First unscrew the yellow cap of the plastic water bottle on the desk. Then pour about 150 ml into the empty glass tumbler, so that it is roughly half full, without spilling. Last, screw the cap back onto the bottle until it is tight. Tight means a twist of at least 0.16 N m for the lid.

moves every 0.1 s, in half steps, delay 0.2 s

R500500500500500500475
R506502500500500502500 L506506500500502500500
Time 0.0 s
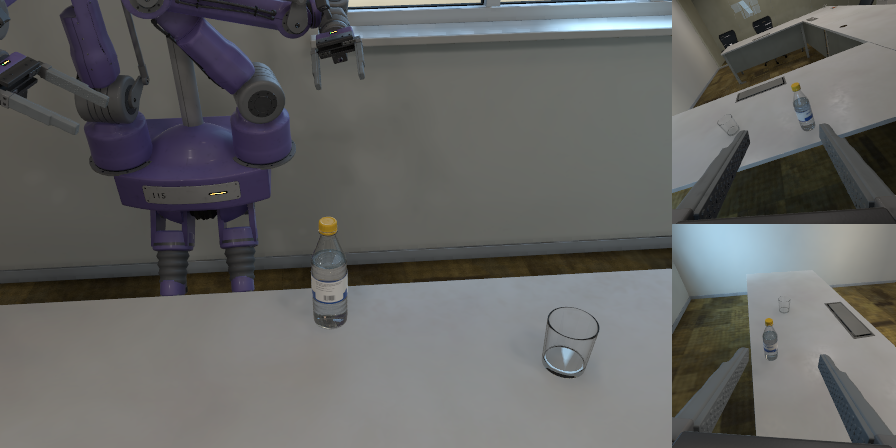C533 R408588469589543486481507402080e364547581 L502607555505535406403524504080e403565580

R514508501500500508500 L516514503500504502500
R532516503501500516500 L534532501500506504500
R552526504503498526500 L552550498500510506500
R564532507503498532500 L559564486500514508500
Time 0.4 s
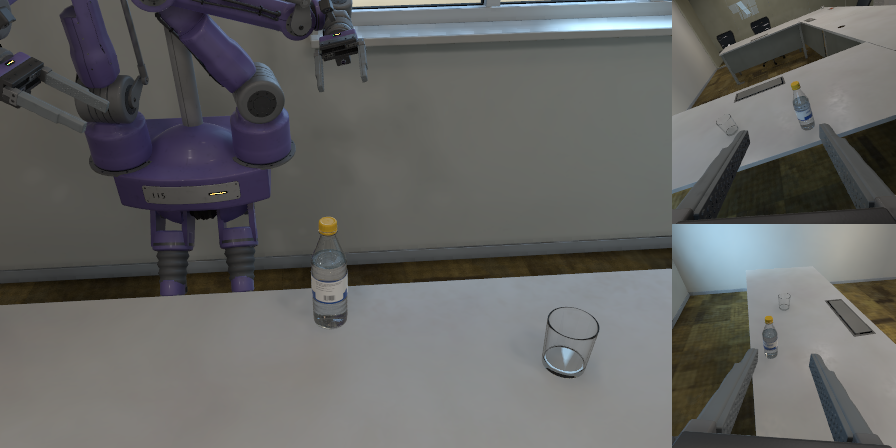C533 R411590469587548486481506402055e365546581 L505610555502535406403522506080e411558583

R570534505502498536500 L559574471502516508500
R568534505502498536500 L546574452502516508500
R568534505502498536500 L531570435502516508500
R568534505502498536500 L517562423502516506500
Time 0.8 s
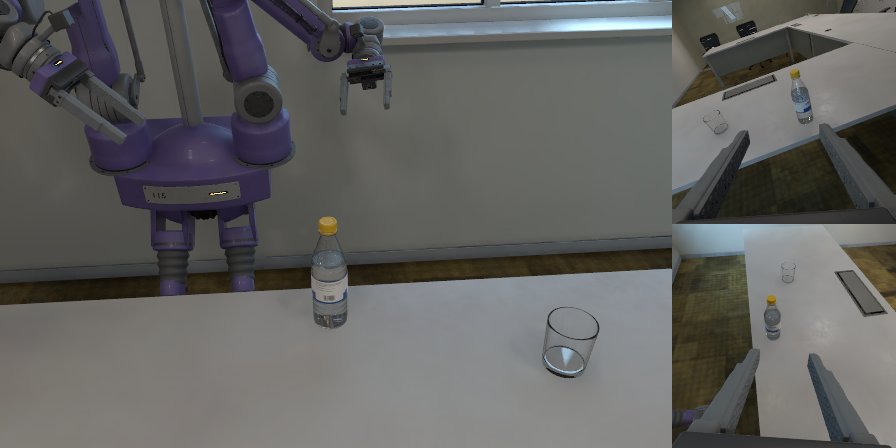C533 R425597471572568489481504402055e366547581 L517625549489534407403517517080e446546592

R568534507504498536500 L506554414502516506500
R566534507504498536500 L496548408502516508500
R566534505504496536500 L486542405500516508500
R566532505505496534500 L480536403500516508500
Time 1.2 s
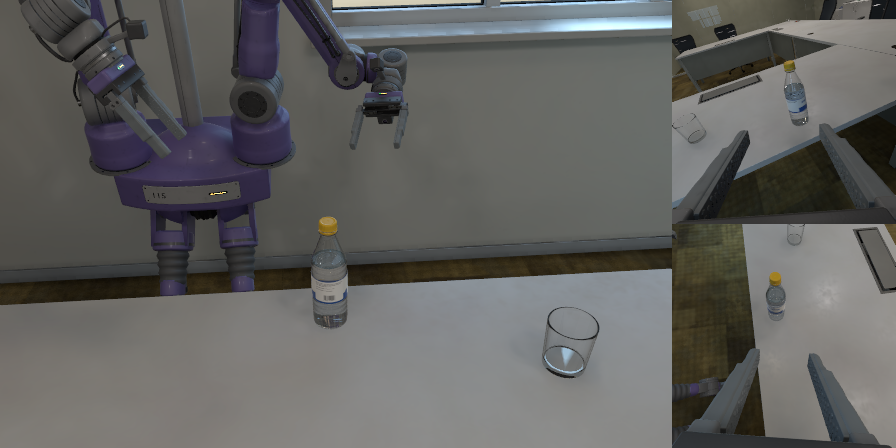C533 R440604472551585492482501402055e370549574 L518637531476533409405511529080e468547591

R566532507505496534500 L476532403502516508500
R566532507504496536500 L474528405502516508500
R566532507504496536500 L474528405500516508500
R566530507505498534500 L474526405500514506500
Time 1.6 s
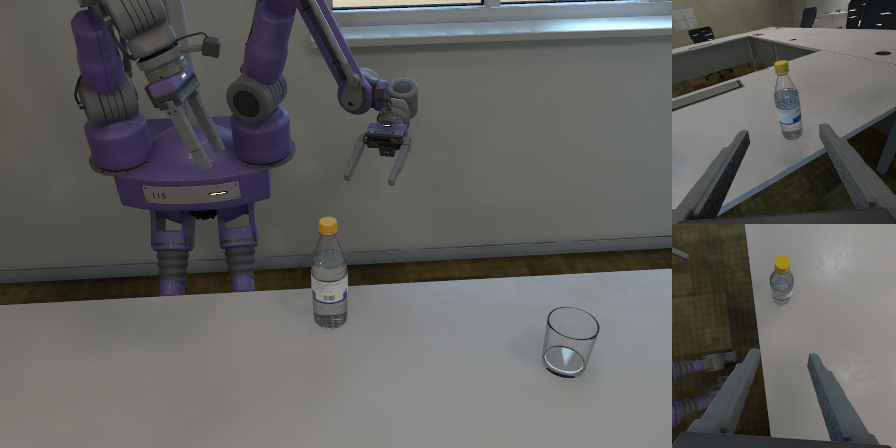C533 R454611474528596496485500401055e381554564 L513645511463532413409505541080e479552582

R562528507505498532500 L474524409502514506500
R548520504503498526500 L479518427502512506500
R532514503503498518500 L486514451500508504500
R518508503502498510500 L493506476
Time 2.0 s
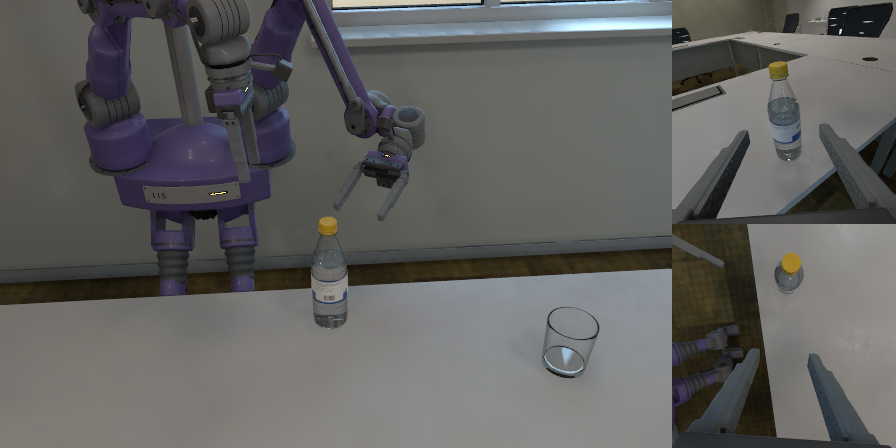C533 R467617475505600499487500401055e397566554 L508650492452530417414501550080e485558572

hold
hold
hold
L500502498
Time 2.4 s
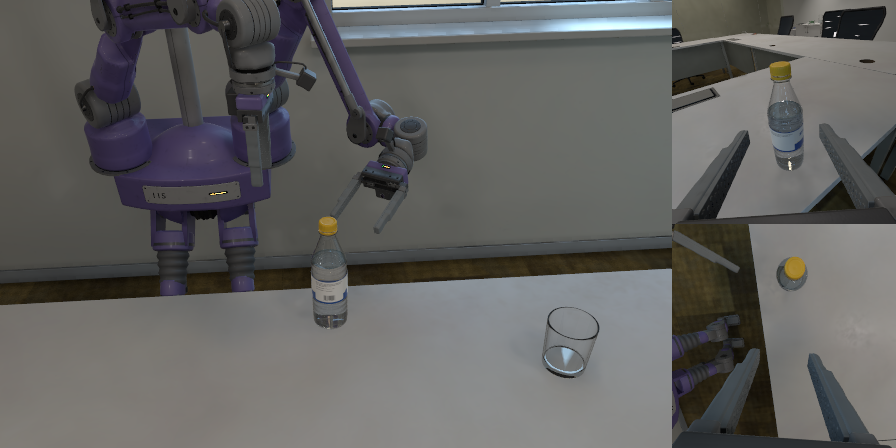C533 R469618475500600500488500401055e401569551 L507651489451529418414500551080e486559570

L496510492
L491520484
L481536469
L472554455
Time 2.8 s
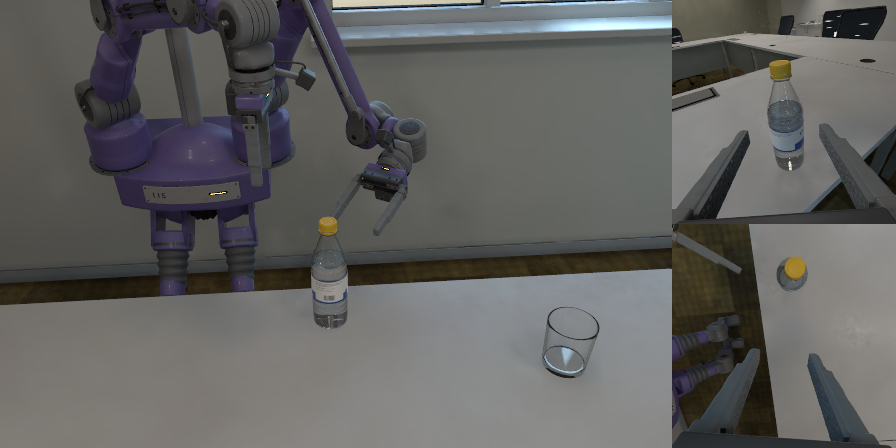C533 R469618475500600500488500401055e401569552 L506653487451529418414500551080e487561568

L464562444
L463560438
L463546438
L464534444
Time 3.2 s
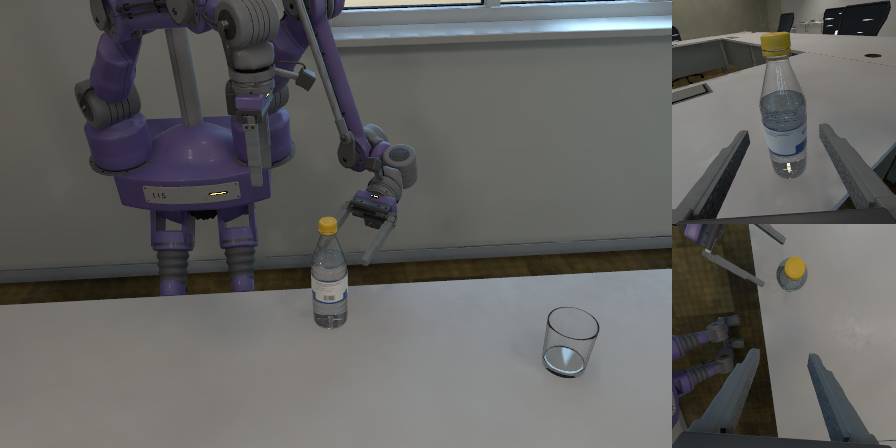C533 R469618475500600500488500401055e401569552 L499665476451529418414500551080e490569558

L472522455500500500500
L479514465500500500496
L487506477
L493504488
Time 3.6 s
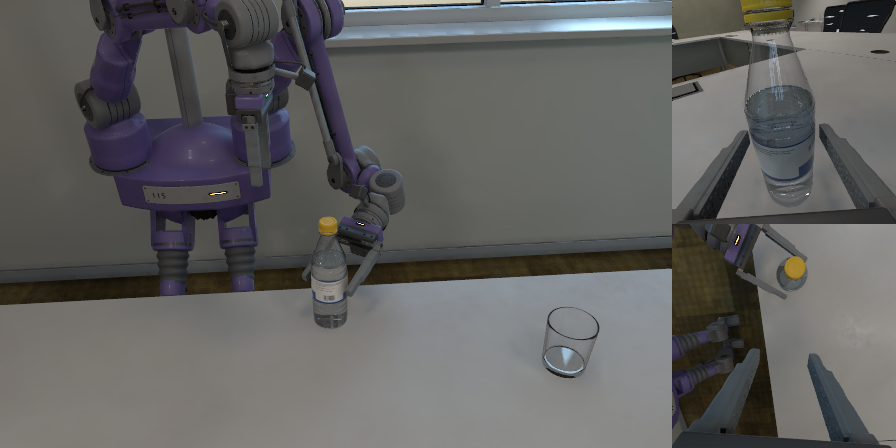C533 R469618475500600500488500401055e401569552 L493670466451529418414500552080e489574552

L498502496500500500496
L500500500500500500496
L500500500500500500496
L500500500500500500496
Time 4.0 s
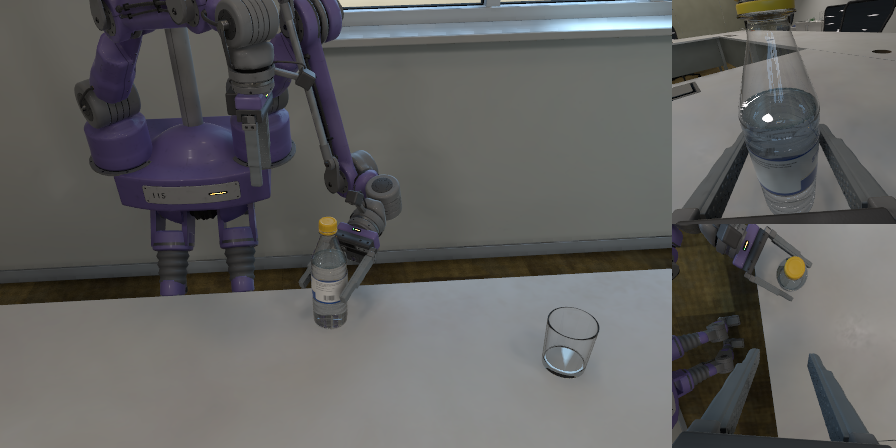C533 R469618475500600500488500401055e401569552 L492671464451529418414500552072e488574551

L500500500500500500496
L500500500500500500496
L500500500500500500496
L500500500500500500496
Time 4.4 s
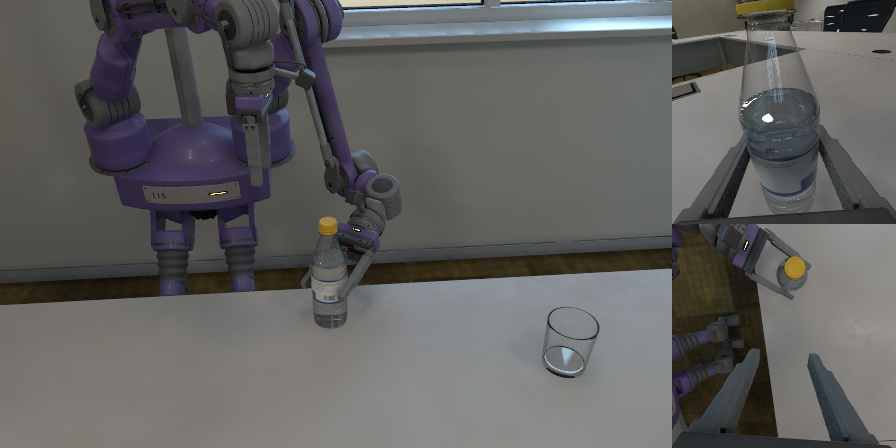C533 R469618475500600500488500401055e401569552 L492671464451529418414500552064e488574551

hold
L500500500500500500496
hold
L500498500500500500496
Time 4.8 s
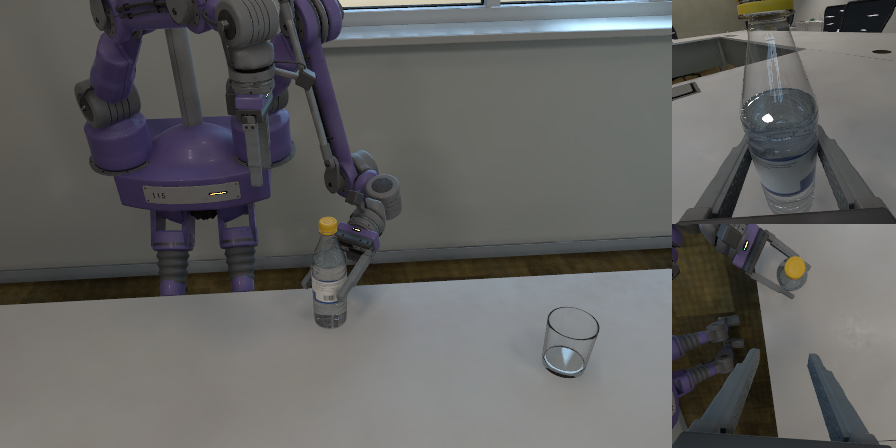C533 R469618475500600500488500401055e401569552 L492671464451529418414500552060e488574551

L500488500
L500474500500500500496
L500464502
L500464502500500500506
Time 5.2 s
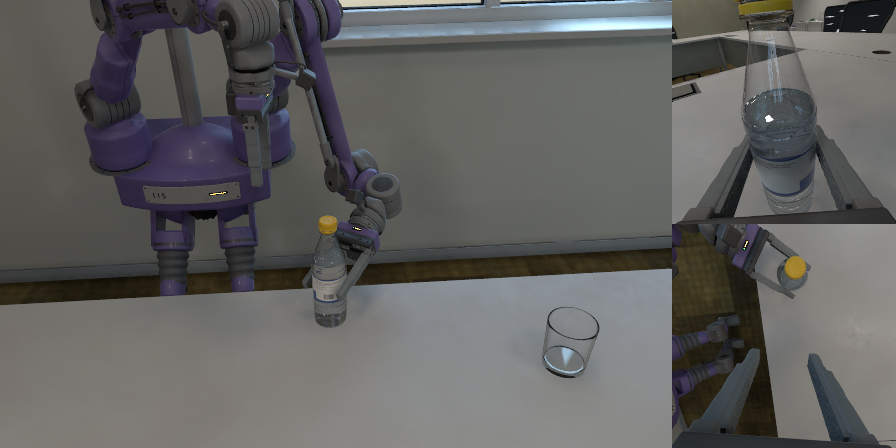C533 R469618475500600500488500401055e401569552 L492669464451529418414500552059e487573552

L500478502
L500492500500500500506
L500498500
hold
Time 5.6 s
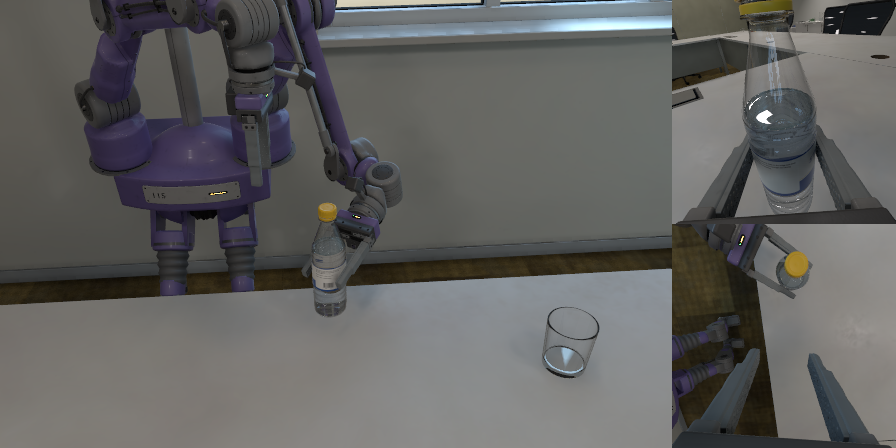C533 R469618475500600500488500401055e401569552 L492664464451530418414500552058e485569555

L498498502
L486498503500502500500
L470498507500506500500
L441498512500510500500
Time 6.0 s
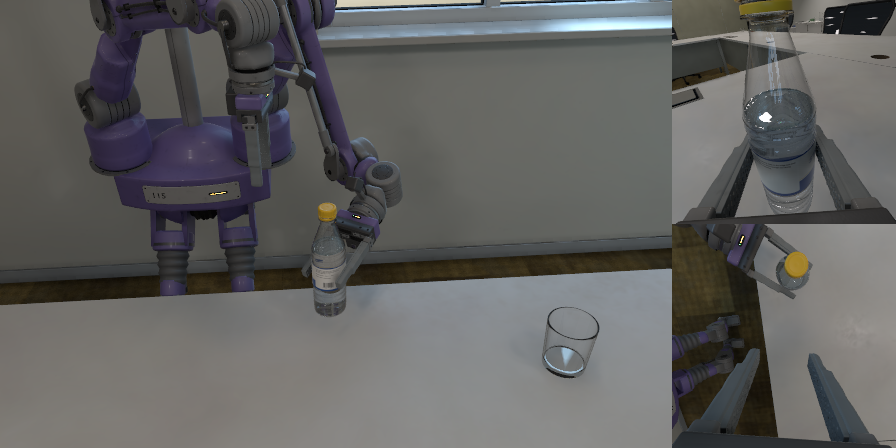C533 R469618475500600500488500401055e401569552 L491664464450530418415500552058e485569555

L417498516500514500500
L403498518500518500500
L405500518500518500500
L429500515500512500500
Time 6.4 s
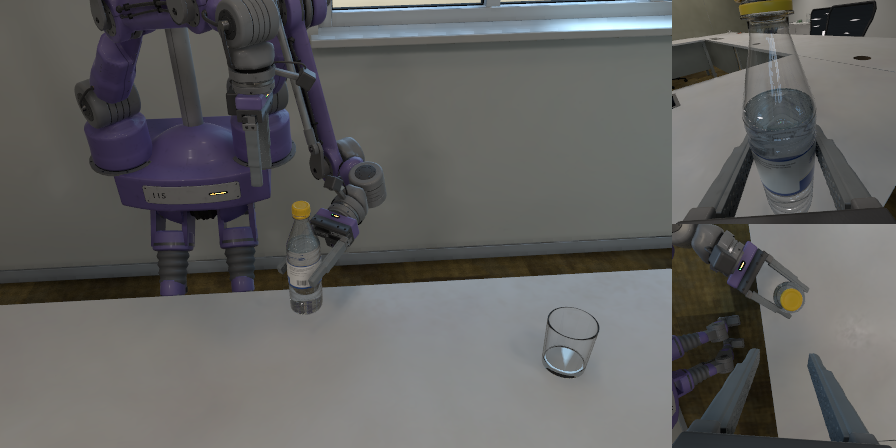C533 R469618475500600500488500401055e401569552 L475664467443530424420500560058e480567554

L458498510500508500500
L480498505
L494498502
hold
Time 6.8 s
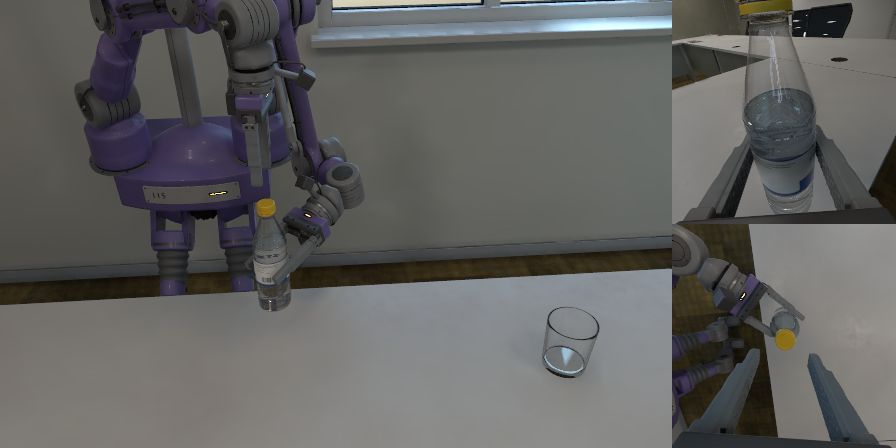C533 R469618475500600500488500401055e401569552 L464664469438530428424500565058e477566553

hold
R500512500
R500526500
R498542498
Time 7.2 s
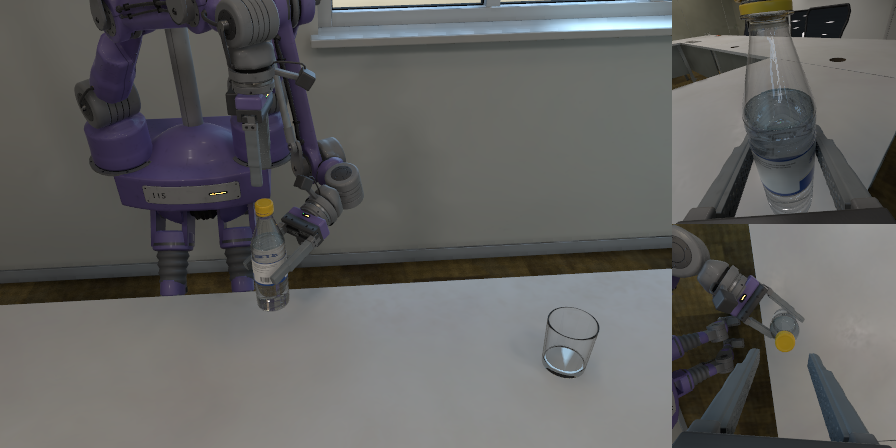C533 R469619475500600500488500401055e401569552 L464664469438530428424500565058e477566553

R498554498
R500552498
R500542500500500500493
R500528500
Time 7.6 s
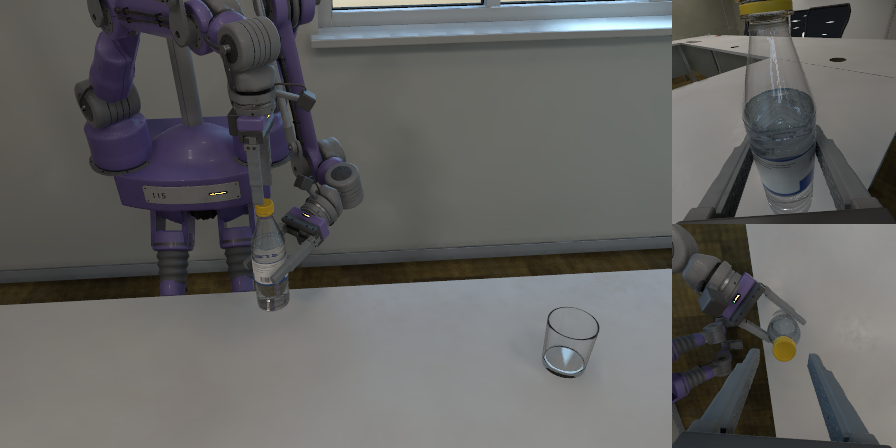C533 R469629475500600500488500401055e400568552 L464664469438530428424500565058e477566553

R500516500500500500493
R500508500500500500493
R500502500500500500493
R498500500500500500493
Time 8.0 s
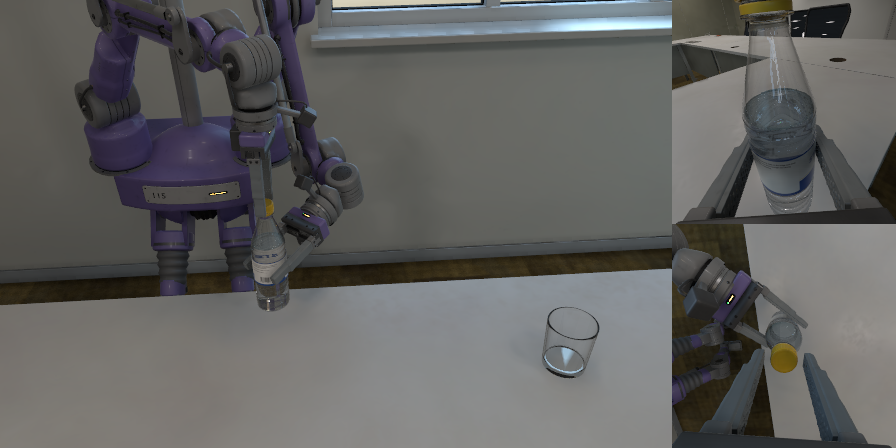C533 R469633475500600500488500401041e399568552 L464664469438530428424500565058e477566553

R500498500500500500493
R500500500500500500493
R500500502500500500493
hold
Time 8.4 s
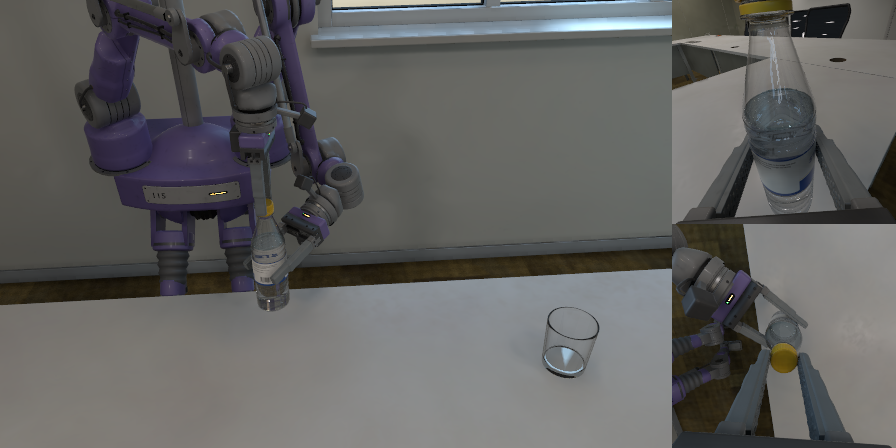C533 R469633474500600500488500401031e399568552 L464664469438530428424500565058e477566553

hold
hold
hold
hold
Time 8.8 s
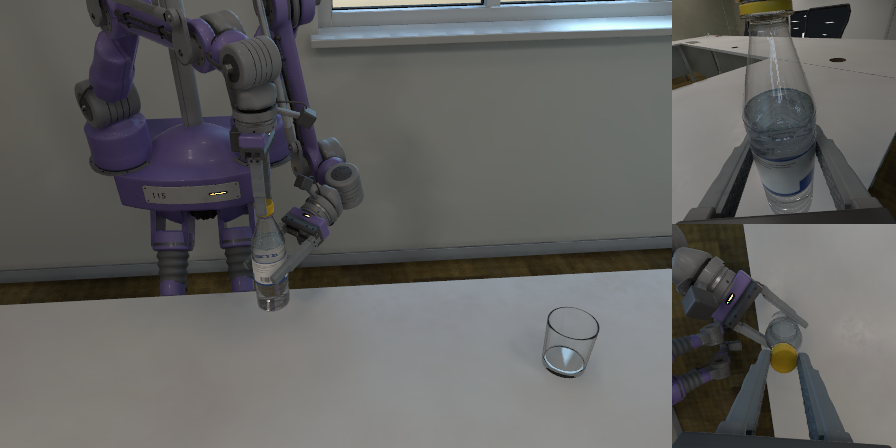C533 R469633475500600500488500401031e399568552 L464664470438530428424500565058e477566553

hold
R500498500500498500500
R500498500500488500500
R500500500500474500500
R500500500500452500500
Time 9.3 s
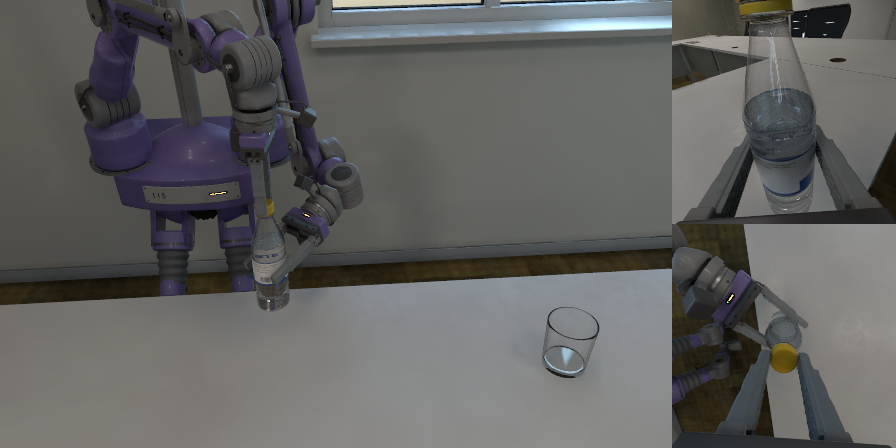C533 R469633475500600500491500400031e399568552 L465664469438530427424500565058e476566554

R500498500500432500500
R500498500500414500500 L498498502500504500500
R500498500500402500500
R500498500500396500500
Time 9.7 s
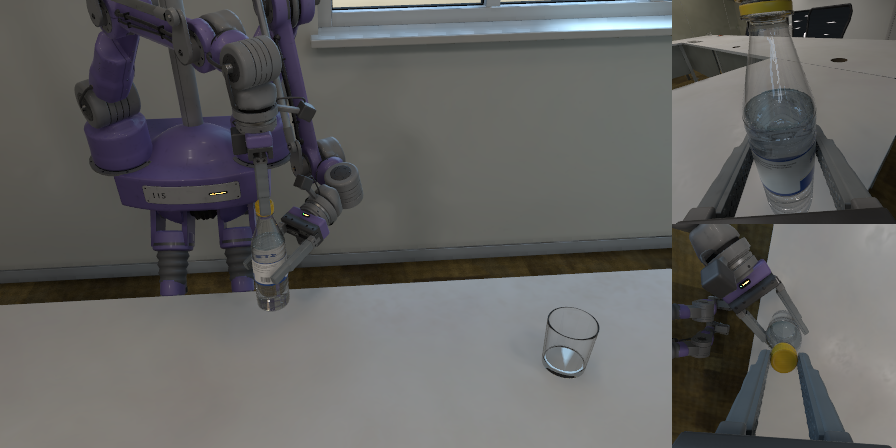C533 R469633474500600500535500406031e399568552 L464664470438530428424500565058e477566554

R500498500500396500500
R500498500500396500500 L500500500
R500498500500396500500
R500498500500396500500
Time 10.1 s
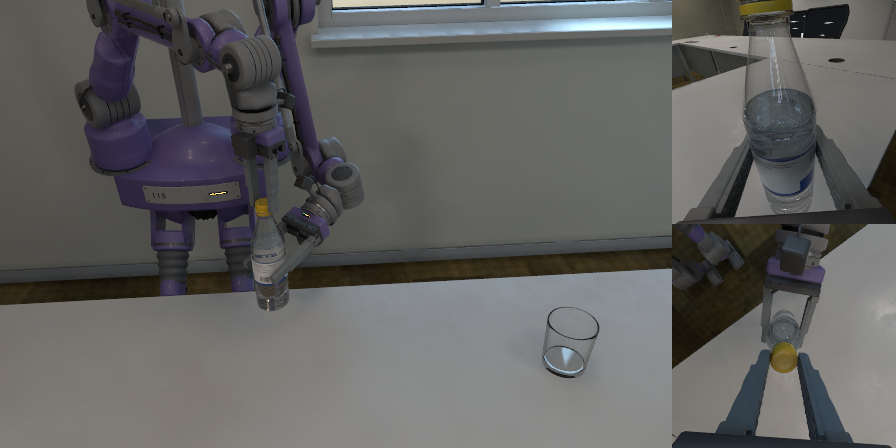C533 R469633474500600500590500457031e399568552 L464664470437530428425500566058e477566553

R500498502500398502500
R500498502500398502500
R498498500500396500500
R498498500500396500500
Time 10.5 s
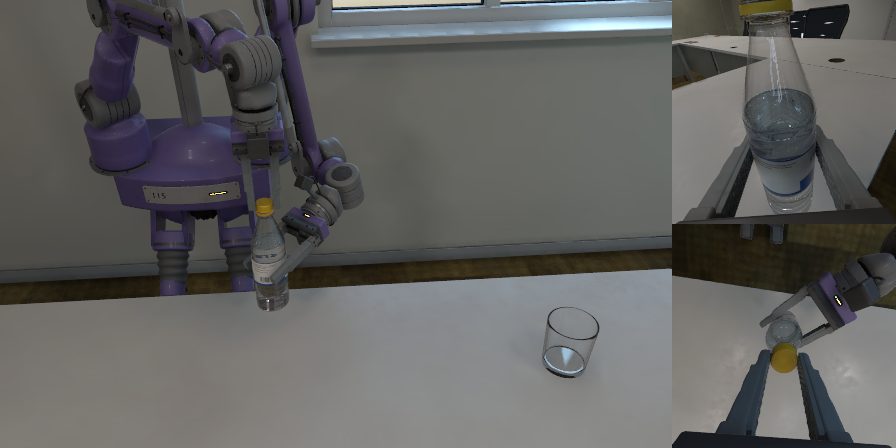C533 R469633475500600500595500530031e399568552 L464664470437529428425500566058e477566553

R498498500500396502500
R500498500498396502500
R500498500500396500500
R498498500500398500500
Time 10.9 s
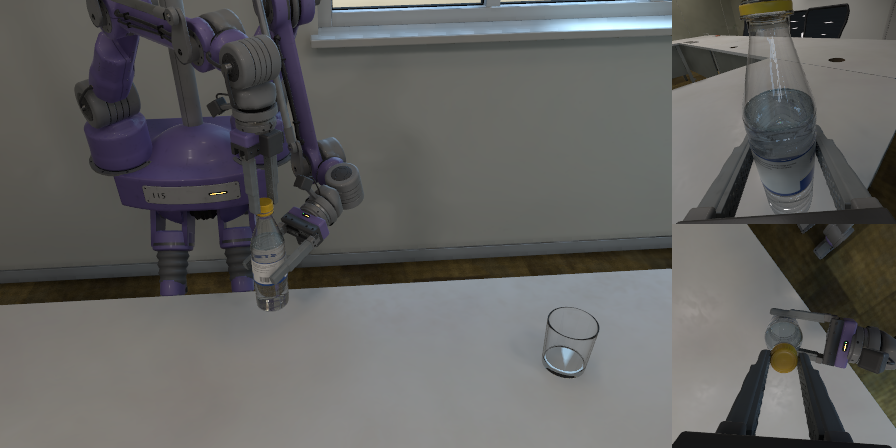C533 R469633475500600500549500587031e399568552 L464664469437530428425500566058e477566553

R498498500498398500500
R498498500498396500500
R500496500498396502500
R500498500498396502500
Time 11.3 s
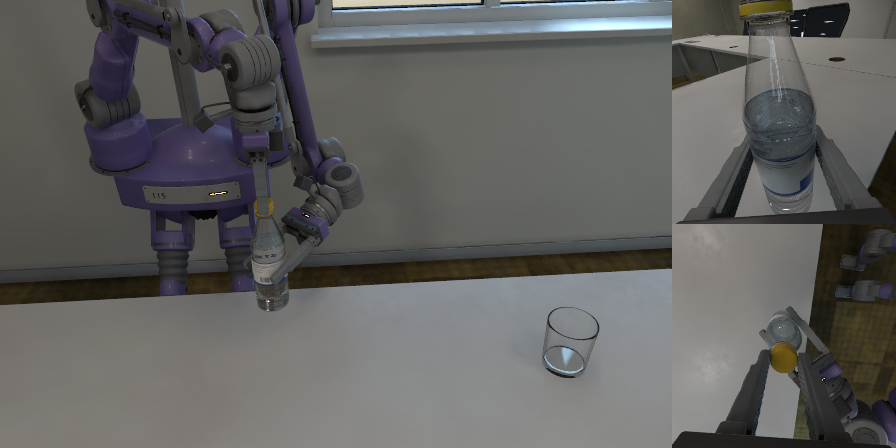C533 R469633475501600501476500597031e399568552 L464664469437530428425500566058e477566553

R500498500498396500500
R500498500500396500500
R500496500500398500500
R500496500498398500500
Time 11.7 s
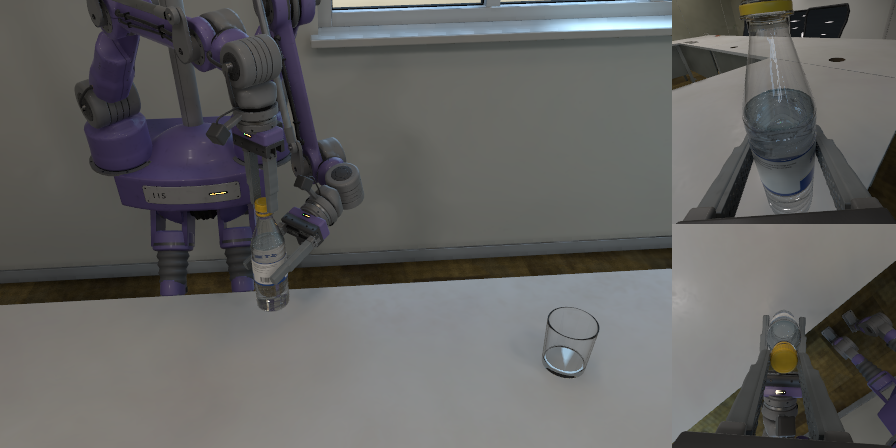C533 R469632475500600501415500553031e400568552 L464664469437530428425500566058e477566553

R500498500498400498500
R500498500500414498500
R500496500500436500500
R500484500500464500500
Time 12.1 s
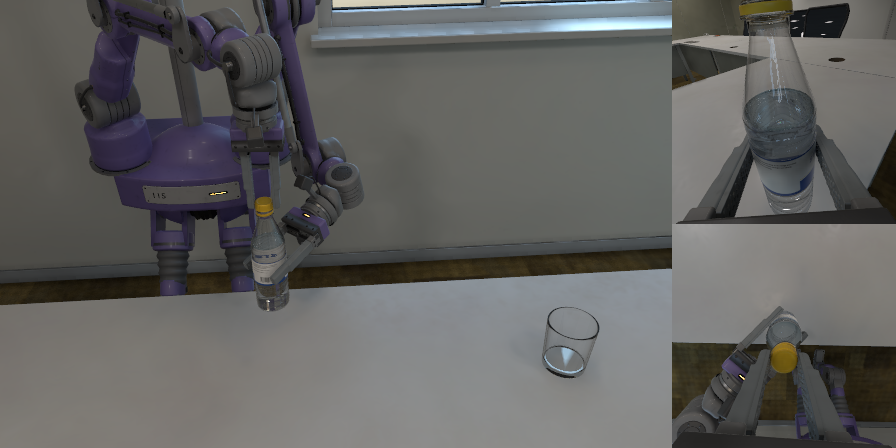C533 R469632475500600500401500486031e399568552 L464664470437530428425500566058e477566553

R500474500
R500480500
L500498500
hold
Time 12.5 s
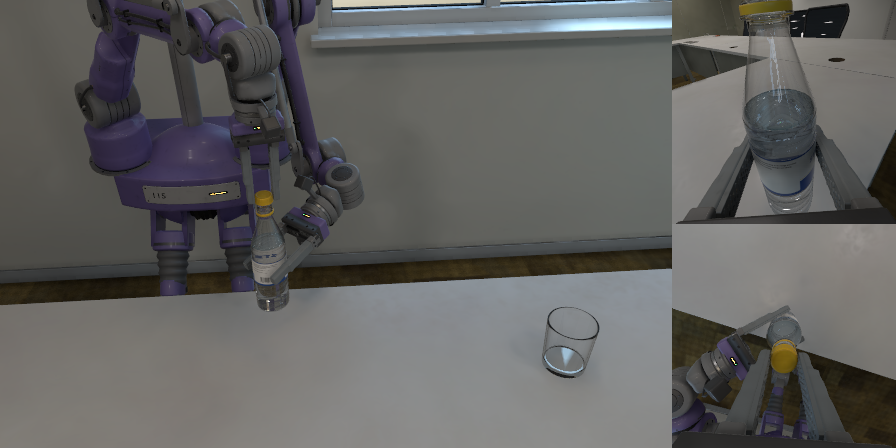C533 R469628475500600500404500471031e400568552 L464664470437530428425500566058e477566553

hold
R498490500
R498480500
R500466500
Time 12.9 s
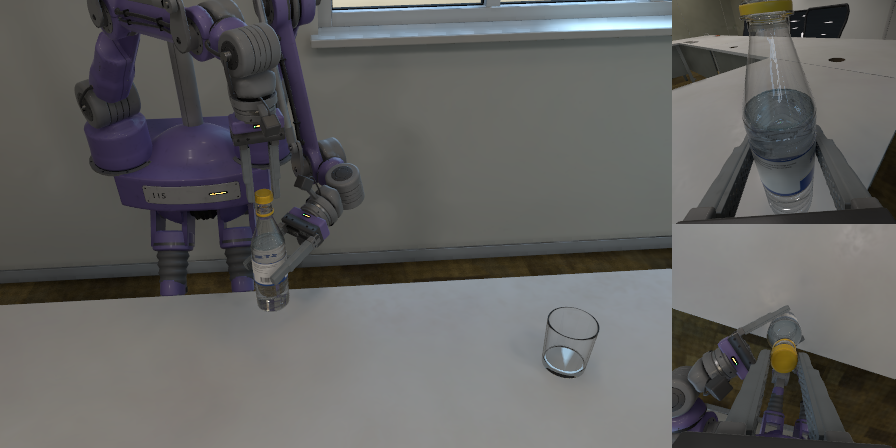C533 R469628474500600500404500471031e400568552 L464664469437530428425500566058e477566553

R500456502 L502498500500498502500
R500460502 L510498494502494504500
R500472502 L525498487504490506500
R500486500 L545500476508484510500
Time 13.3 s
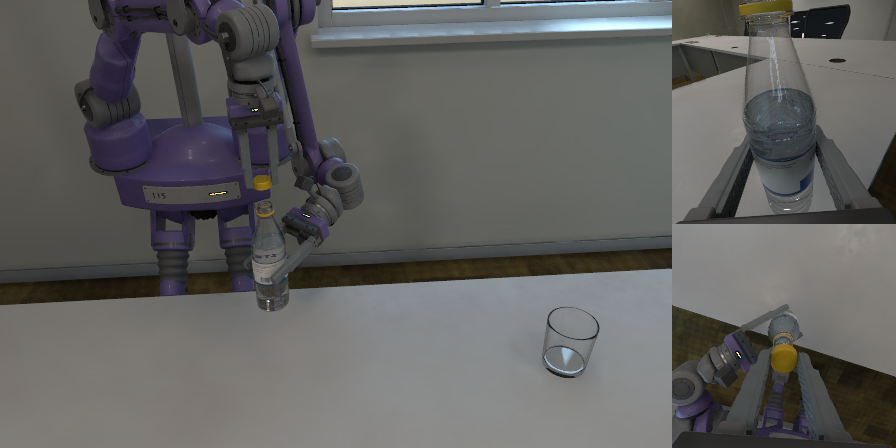C533 R469620475500600500404500471031e401569552 L465664469438529427423499564058e477566553

L564500465509476516500
L576500459511472518500
L578500459511470520500
L578498457509470522500
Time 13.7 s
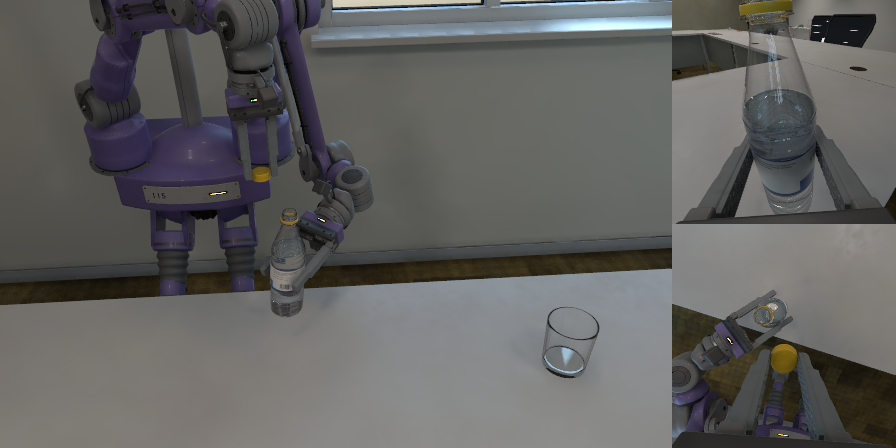C533 R469618475500600500404500471031e401570551 L477664462447528420415486551058e480568552

L578498457509470522500
L580500457509470524500
L580500459507470524500
L580500459505472524500
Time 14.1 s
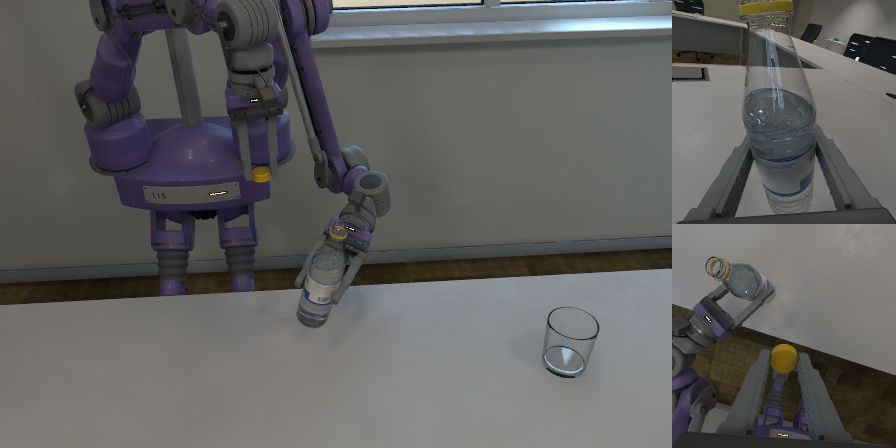C533 R469618475500600500404500471031e401570551 L494664453461526412410468530058e484572551

L578498457505472524500
L578498457503472526500
L580498459501470526500
L580500461501470526500
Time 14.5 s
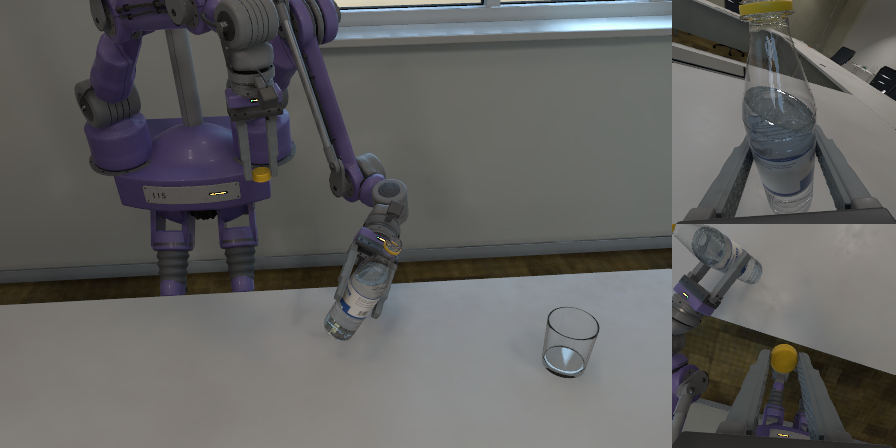C533 R469618475500600500404500471031e401570551 L511664444475523406414451511058e487576549

L580500459501472526500
L578498459499474526500
L578498459497472526500
L578498461495472528500
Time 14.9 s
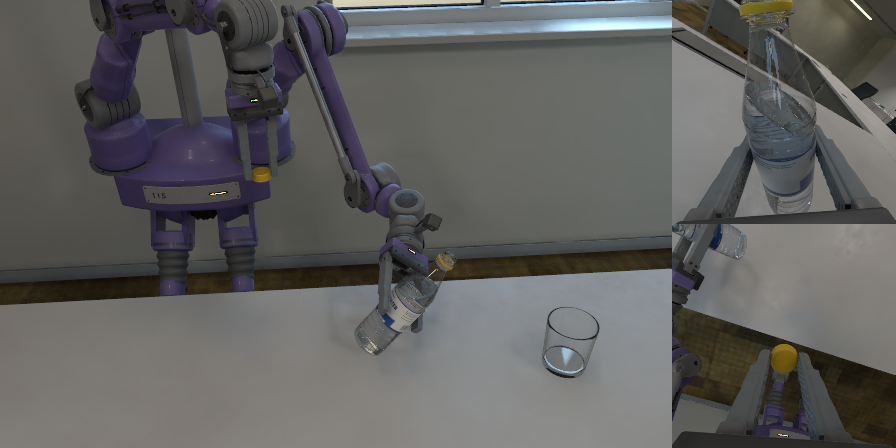C533 R469618475500600500404500471031e401570551 L528665435490520403424435494058e491581546

L578498461495474528500
L580498461495474528500
L578498461493474528500
L574498463491476526500
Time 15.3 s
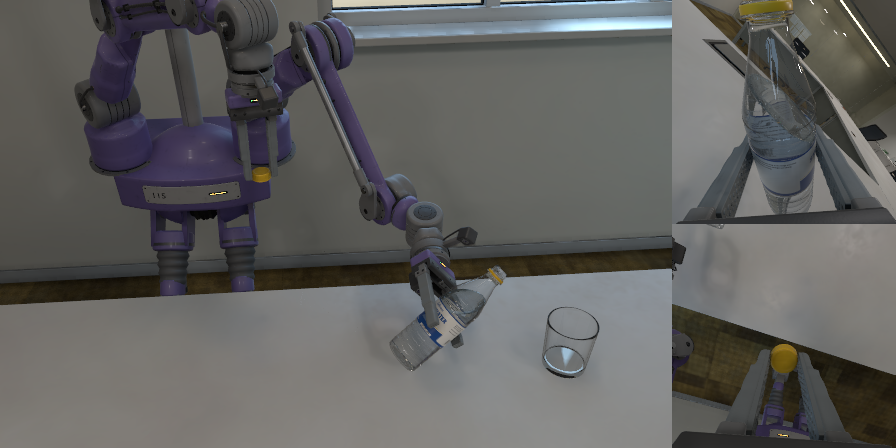C533 R469618475500600500404500471031e401570551 L545665427506517402442421483058e494588543

L570498465491478524500
L561498471491480520500
L551498476493482518500
L539498480493486514500
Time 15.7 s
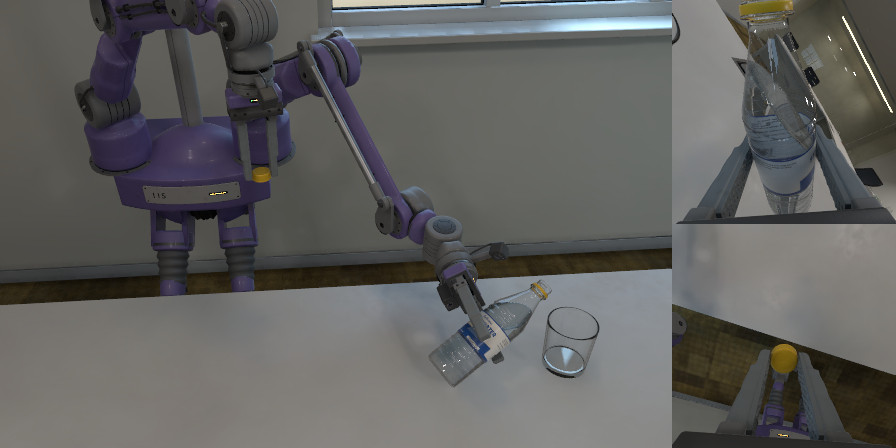C533 R469618475500600500404500471031e401570551 L560665419519512403459411480058e497596540

L531498483494490510500
L520498491496494506500
L512498495498496504500
hold
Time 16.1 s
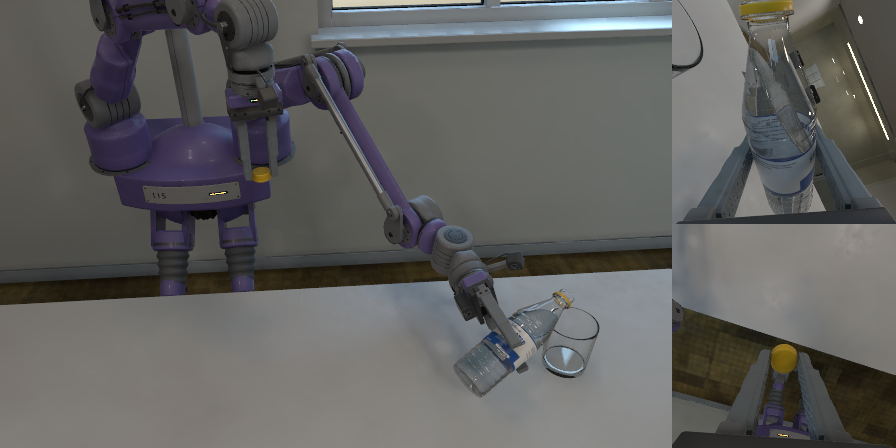C533 R469618474500600500404500471031e401570551 L567665416526510404468407481058e499601539

L500498500500500502500
hold
hold
hold
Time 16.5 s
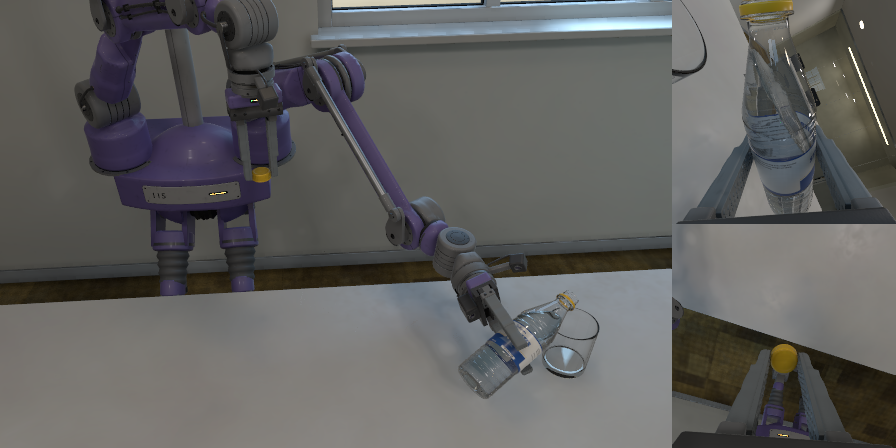C533 R469618475500600500404500471031e401570551 L568665415527511404470407481058e499601539

hold
hold
hold
hold
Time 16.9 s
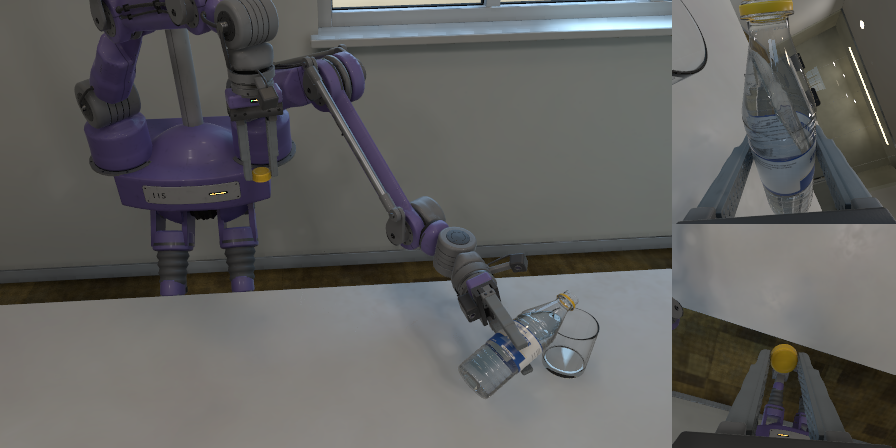C533 R469618475500600500404500471031e401570551 L568665415527511404470407481058e499601539

hold
hold
hold
hold
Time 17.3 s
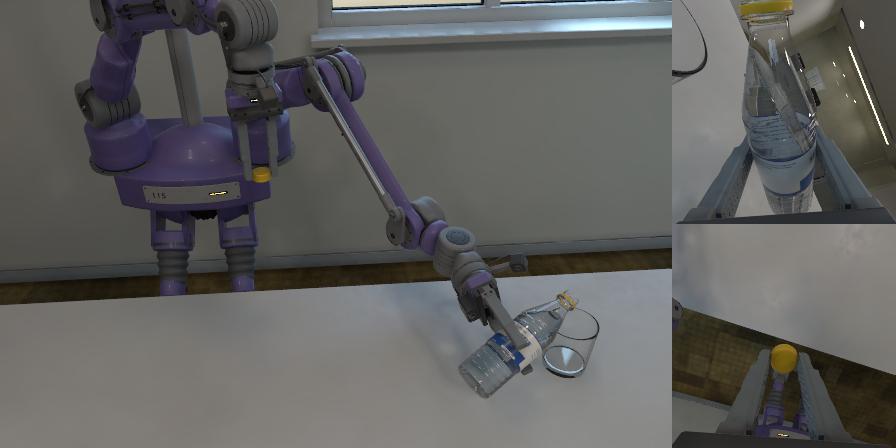C533 R469618475500600500404500471031e401570551 L568665415527511404470407481058e499601539

hold
hold
hold
hold
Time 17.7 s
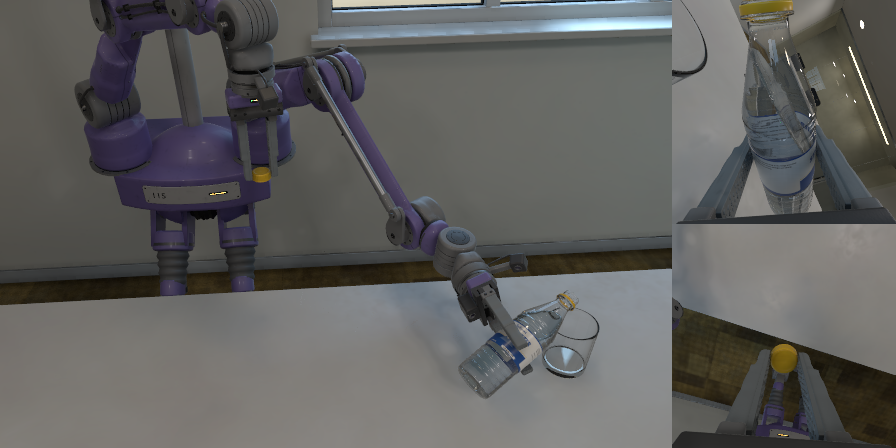C533 R469618475500600500404500471031e401570551 L568665415527511404470407481058e499601539

hold
hold
hold
hold
